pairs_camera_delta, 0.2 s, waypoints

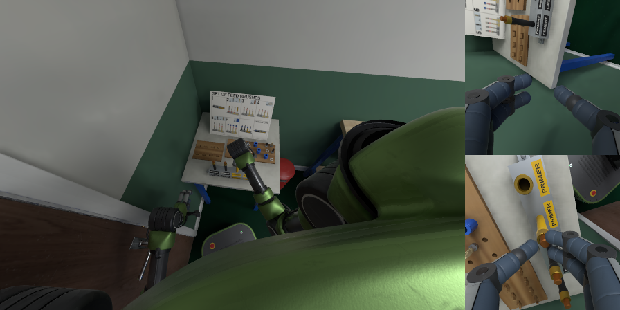R 32 41 865, -7 55 84, -34 78 -53, 9, tips 0 -14 146, 12 12 146, -12 13 148. L -207 201 728, 5 -31 95, -4 95 31, 26, tips 0 22 145, 12 -21 147, -12 -21 147. Base. Head -22 60. Camera 924, 0 -50 -86

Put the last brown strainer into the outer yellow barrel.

R: position x=+3 y=-31 z=-3 rotation rx=+1.2 ry=+3.8 rz=+8.0 grip=+8 thumb thumb_x=+0 thumb_y=-4 thumb_z=-1 index index_x=+0 index_y=+4 index_z=+0 middle middle_x=+0 middle_y=+5 middle_z=-1 | L: position x=+0 y=+0 z=+0 grip=+1 thumb thumb_x=+0 thumb_y=+0 thumb_z=+0 index index_x=+0 index_y=+0 index_z=+0 middle middle_x=+0 middle_y=+0 middle_z=+0 | base forward=+0 left=+0 turn_left=+0.0 | head pan=+0.2 tilt=-0.1
